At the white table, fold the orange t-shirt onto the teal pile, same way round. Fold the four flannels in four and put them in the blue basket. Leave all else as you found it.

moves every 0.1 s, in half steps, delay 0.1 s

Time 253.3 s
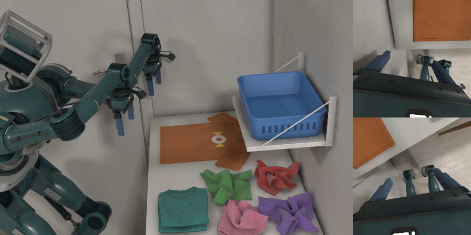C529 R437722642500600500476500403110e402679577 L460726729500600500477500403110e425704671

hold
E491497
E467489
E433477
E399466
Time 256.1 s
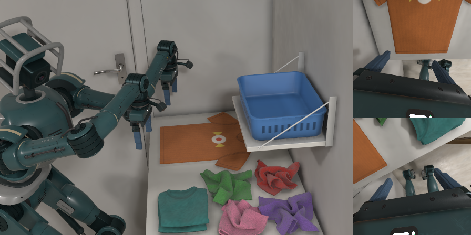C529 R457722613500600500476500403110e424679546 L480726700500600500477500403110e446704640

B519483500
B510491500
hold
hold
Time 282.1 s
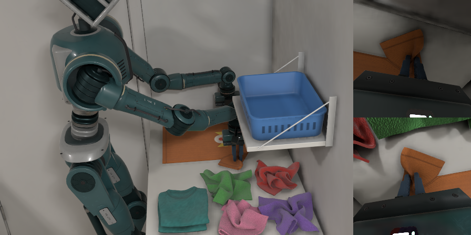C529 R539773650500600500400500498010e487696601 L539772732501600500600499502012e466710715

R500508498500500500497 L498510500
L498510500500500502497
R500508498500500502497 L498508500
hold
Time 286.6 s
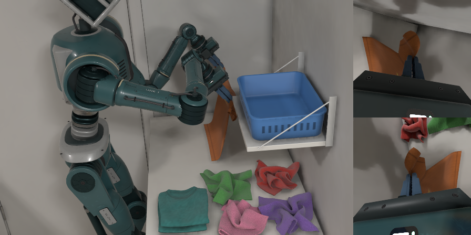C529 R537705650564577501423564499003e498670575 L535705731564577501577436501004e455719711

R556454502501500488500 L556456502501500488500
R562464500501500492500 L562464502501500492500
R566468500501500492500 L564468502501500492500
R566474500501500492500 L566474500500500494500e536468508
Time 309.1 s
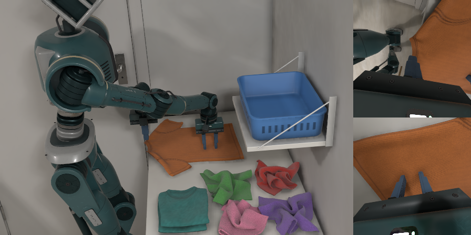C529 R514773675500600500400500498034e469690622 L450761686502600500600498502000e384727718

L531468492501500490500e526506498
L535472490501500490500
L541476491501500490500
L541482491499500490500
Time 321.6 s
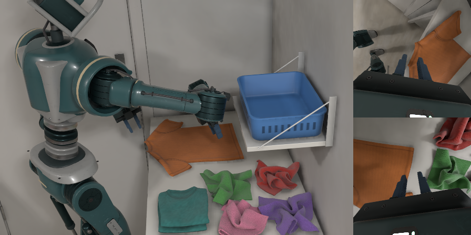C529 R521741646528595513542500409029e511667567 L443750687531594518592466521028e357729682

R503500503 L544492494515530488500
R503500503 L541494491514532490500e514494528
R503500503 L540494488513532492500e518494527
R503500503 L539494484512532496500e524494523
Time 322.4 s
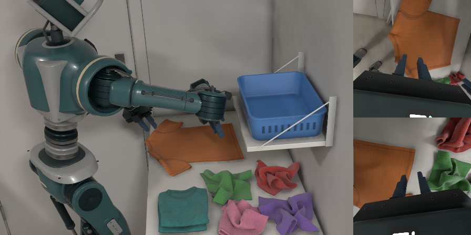C529 R522741647528595513543500410029e511667568 L459747680546587518588459475028e366727690

R505500504 L535494465512532496500
R505500504 L531494464511532498500
R505500504 L530492462512532496500
R507500504 L530492462514532496500e530494510
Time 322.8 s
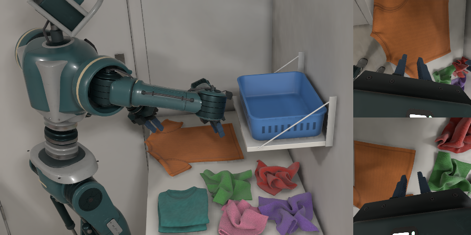C529 R523741648528595513542500409029e511667569 L465746673552584515578460452028e372726692

R506498506 L531494460513532498500e534492512
R506498506500502500500 L528494461512530502500
R506500506 L526494460513530505500
R509502505 L524494460514528509500
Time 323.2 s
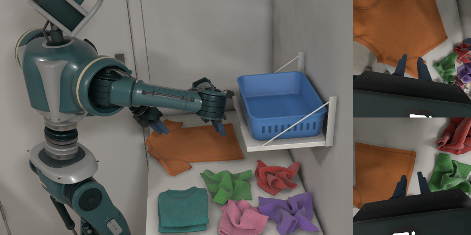C529 R524741649528595513542500409029e512667570 L471744664555583512565466432028e379725693

R510502508 L524496455515528511500
R512502508 L522496453514528513500
R514502509500502500500 L520494454514528513500
R516502510 L519494451516528514500
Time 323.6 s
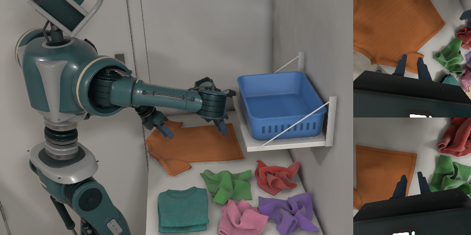C529 R527741651528595512541500409029e512668572 L476744655549587510552480417028e391722690

R516504510 L519494450516528514500
R516504510 L520494448514528513500
R518504510 L518494447515526511500e555476476
R516504510 L513496456511522510500
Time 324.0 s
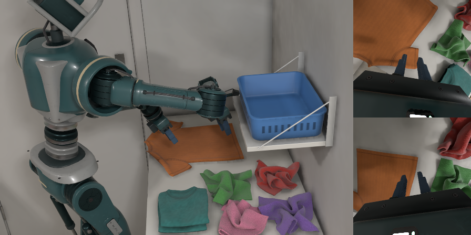C529 R530742653528595512541500409029e512668574 L480743644543590512536495407028e403718684

R511502506500502500500 L510498470508516507500
L506500483505510504500
R502500501
hold
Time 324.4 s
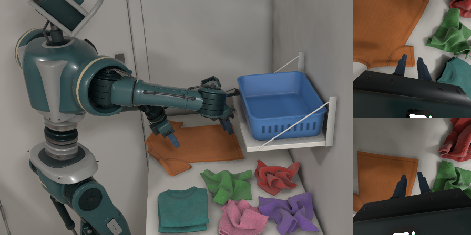C529 R532742654528595512540500408029e512668575 L481742640541590513528500404028e407716682

hold
hold
R498510499e501508498 L500508500e500510500
R500524500e501522498 L500522500e500524500
R500540500e500538500 L499540502e500538500
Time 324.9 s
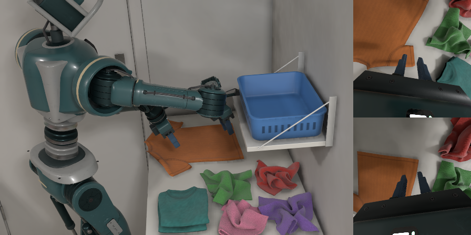C529 R531744654528595512540500408029e512671575 L481744640541590512528500404028e407718682

R500550500e500546500 L500550500e498544499
R500554500e500550500 L500554500e496548499
R500548500e500546500 L500550500e498546499
R500544500e500544500 L500546500e500544500
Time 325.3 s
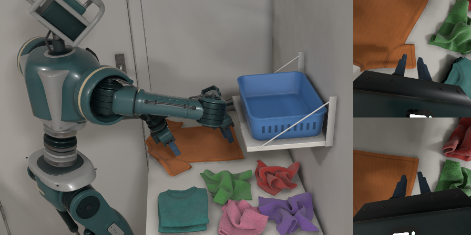C529 R532755654528595512540499408029e512680576 L481755640541590512529500404028e406728682

R500542500e501542498 L500542500e500542500
R500542500e501542498 L500540500e500542500
R500538500e501540498 L500538500e502542501
R500528500e501536496 L500528500e506538500
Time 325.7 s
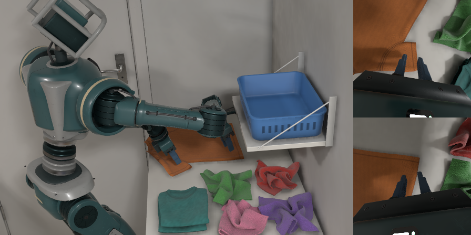C529 R531763654528595512540500408029e512689576 L481763640541590512528500404028e406736682

R500514500 L500514500
L500502500
hold
R500502500
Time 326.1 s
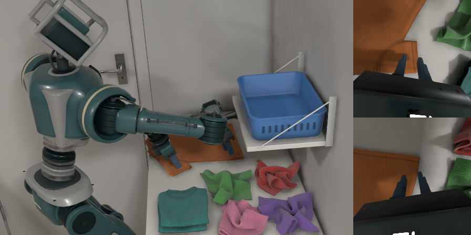C529 R531765654529595512540500408029e512692575 L481765640541590512528500404028e407739682

hold
R502502501 L500504500
R504512501 L502512501
R510522501502500501500 L506520502499500502500
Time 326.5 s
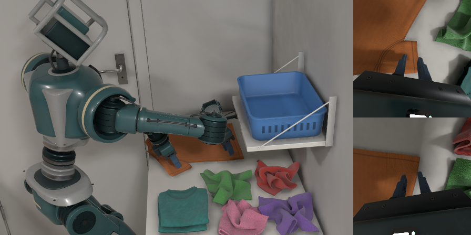C529 R532766654528595512540500408029e512692576 L482766640541590512529500404028e407739682

R512528502 L506526500
R512526502 L506524500
R508518501 L504516499
L502506501
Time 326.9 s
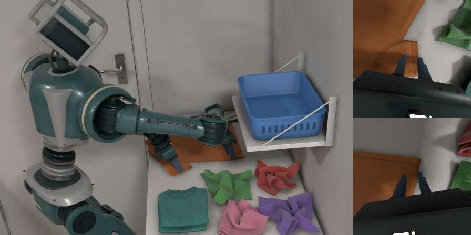C529 R534771654528595513540500408029e511694577 L483771640540591512529500404028e406740682

hold
hold
hold
R500502500 L500502500
R500504500 L500506500
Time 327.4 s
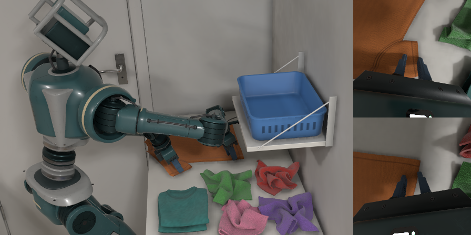C529 R534772654528595513540500408029e511694577 L483771640540591512528500404028e406740682

R500508500 L500508500
R500508500 L499510502
R500508500 L499512502
R500508500 L499510502
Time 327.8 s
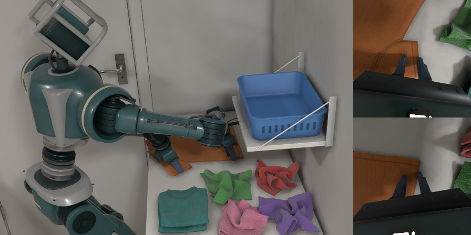C529 R534773654528595513540500408029e511695577 L483771640541591512528500404028e406740682

R500510500
R500512500499500502497
L499508502
R498510499
L500510500
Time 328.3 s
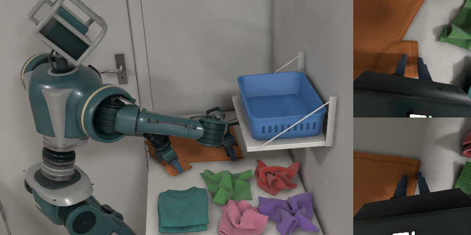C529 R534773654528595513540501408026e511695577 L483771640541590512529500404028e406740682

R501508496
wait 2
R501508498498500499497 L499508502499498502497
hold
R499510496498500499497
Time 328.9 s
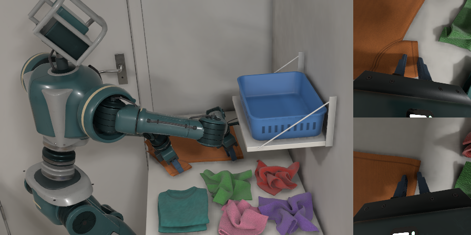C529 R534773655528595513540501408023e511695577 L483771640541591512529499404025e405740682

L499508502501500503497
R501508496497500501497
L499510502502500501497
R501510496497500501497
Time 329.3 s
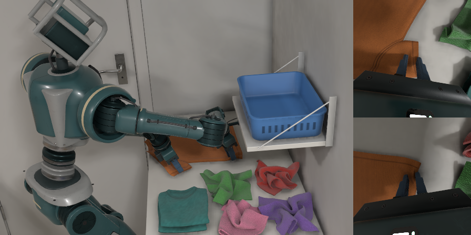C529 R534773655528595513540501408018e511695577 L483771640541591512529500404020e406740681

L499508502499500502497
R499510496498500499497
L499510502501500503497
R501510496498500499497
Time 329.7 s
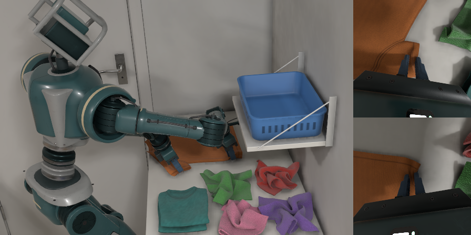C529 R534773655528595513540501409013e511695577 L483771640541591512529499404015e406740681

L499510502502500501497
R501510496497500501497
L499508502499500502497
R501510496499500502497
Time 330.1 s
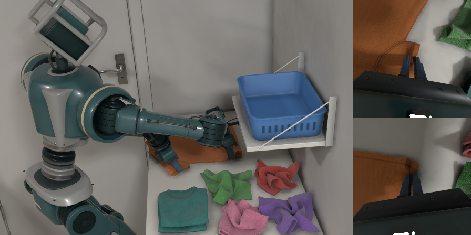C529 R534773655528595513541501409006e511695577 L483771640541590512529500404009e405740681

L501510503501500503497
R499508496
hold
R501510496
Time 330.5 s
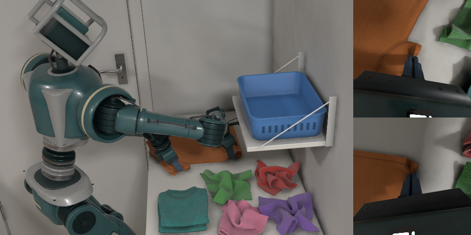C529 R534773655528595514541501409004e511695577 L483771640541591512529500404004e406740681

R501510496498500499507
hold
hold
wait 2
R501506498496502501490 L500500506497500501500
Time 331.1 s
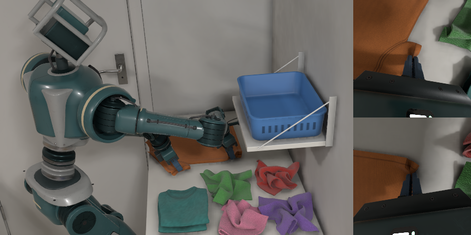C529 R534773655528595514541501409004e511695577 L483771640541591512529500404004e406740681

R500500500494502500500 L501488511497502501500
R501492503492502497500 L501472515496504499500
R500484506492502497500 L500460519494504498500
R501478511491504497500 L500458525492504497500
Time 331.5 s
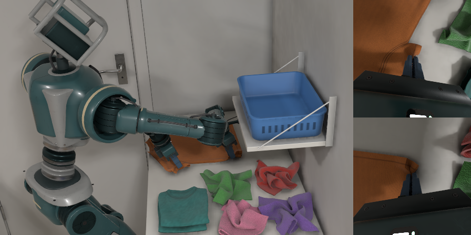C529 R534771655530595508539496408003e511694580 L483765643541591508527496404004e405739684

R499478515491504497500 L500462530491504497500
R499482515491504497500 L498470535492504497500
R499486516492504497500 L500474538492504497500
R500486519493502496500 L500478542494502498500
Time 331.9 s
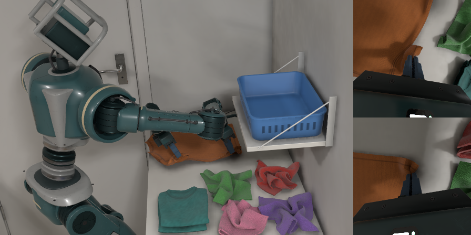C529 R534767659532595501536489407003e511693586 L483759651543590501524490403004e403739690

R499490521493502496500 L500482544494502498500
R499492521492502497500 L499484546494502498500
R500492519494502498500 L498488548494502498500
R499494521494502498500 L498494548494502498500
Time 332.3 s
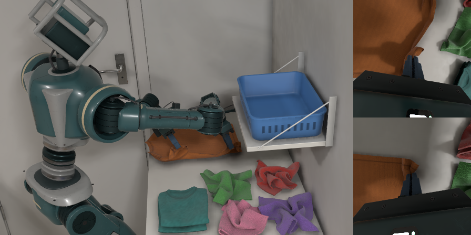C529 R534765662534594497535485408003e511692592 L482756659544590497522486404004e400738697

R499498521495502496500 L499498546494504498500
R499500521493502496500 L498502548494504500500
R499502521494502498500 L500506549494502498500
R499502521494502498500 L500510549494502498500
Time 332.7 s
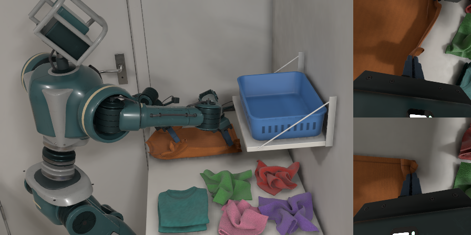C529 R534765667536593493533480408003e509692599 L482756669545589493520482404004e395738703

R499504521494502498500 L499512546494504498500
R500506519493502496500 L498514544492504497500
R500508519493502496500 L498518544492502497500
R501510517492504497500 L499526540492502497500
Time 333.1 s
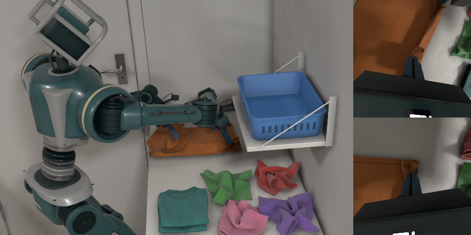C529 R534766671538592488531475408003e507693606 L482759678546588487517477404004e389738707

R499512515491504497500 L498530535492504497500
R500516513491504497500 L499538529492504499500
R499518510493502496500 L498540525492504497500
R500516506495502496500 L501536515492504497500
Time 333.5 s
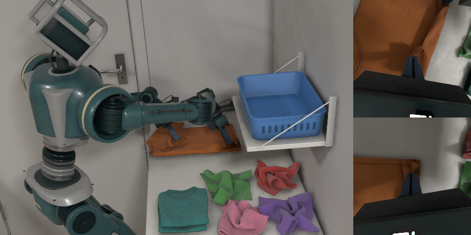C529 R534769674539590481529469409003e503695614 L482766685547586481514471405004e384738709

R499514504 L501526511
R499508504498500499500 L501514504498500499500
R500504500498500499500
L498500499
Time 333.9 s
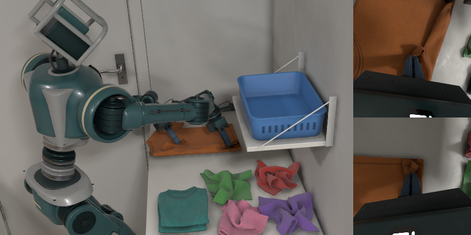C529 R533771674540589480528467410003e501696616 L482770686548585479513469406004e383739709

hold
R500500500500500500521 L499500502500500500520
R501498504 L501498504
R501496509502500501500 L500498506
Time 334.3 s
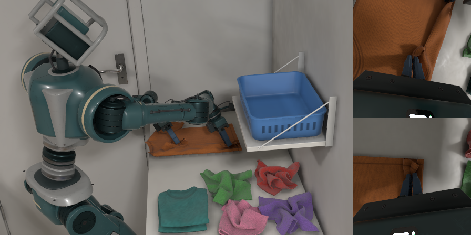C529 R534771674540589479528467410013e501696616 L482769686548585479513469406014e382739709

L501498504
hold
hold
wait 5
Le503512480
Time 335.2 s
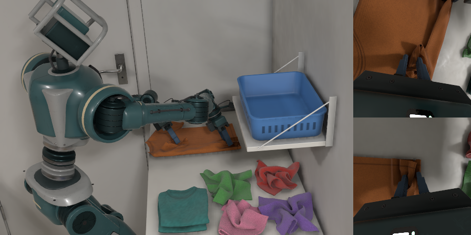C529 R534770675540590480528468410024e501696616 L482769687548585479513469406024e382739710

Le504526457
Le505532441
L500500500e506530439
Le507522448
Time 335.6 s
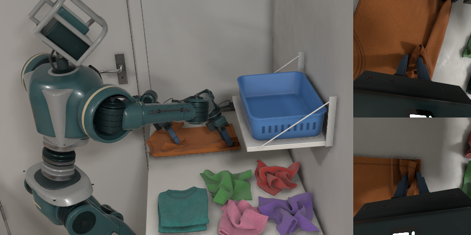C529 R534770675540590480528468410024e501696616 L482769687548585479513469406024e383744699

hold
hold
R500500500
hold
hold
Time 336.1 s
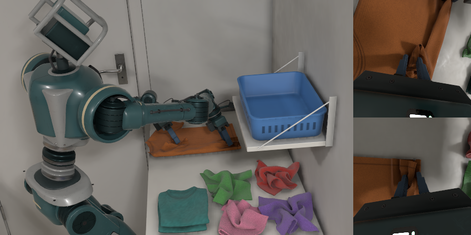C529 R534770675540590480528468410024e501696616 L482769687548585479513469406024e384746696

hold
R500500506505498498504 L499500508499500502504
R499498515512496496500 L499498521
R499494527519494494500 L499494534500500500500
R498490537525492494500 L500488544503500499500
R495480547528488493500 L496482554511498499500
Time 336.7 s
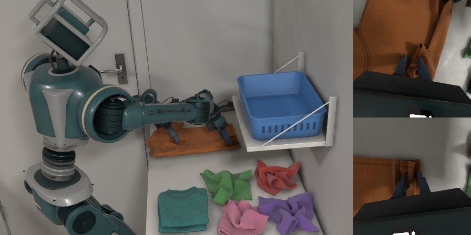C529 R533769679543590490530476408028e503696613 L482768692548585479513469406028e384744699

R494472549525486494500 L494476555520494498500
R493466552523486495500 L494470555526492498500
R492462554521486494500 L492468554526492498500
R489468557521486494500 L489472556525492500500
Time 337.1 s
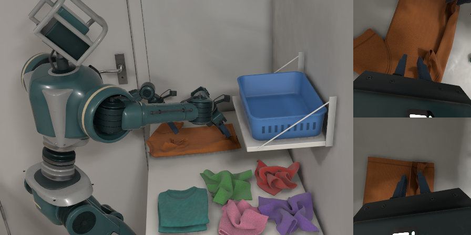C529 R532763691547587513539492408028e504693612 L480762705549587495518485403028e383742704

R488476561518486496500 L488480561523492500500
R487490563514490496500 L488492561517496499500
R489500562508496494500 L488502561511500499500
R488510559504500495500 L489510557506502500500
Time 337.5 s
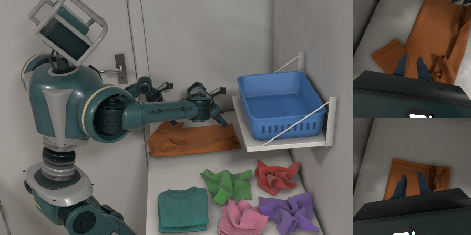C529 R530759702548584525545500411028e501694618 L478760716549587508521497402028e380740709

R489516557502500494500 L489514556504500501500
R491516545 L493514544504500501500
R493514532501500496500 L496512530
R499506516 L497508514
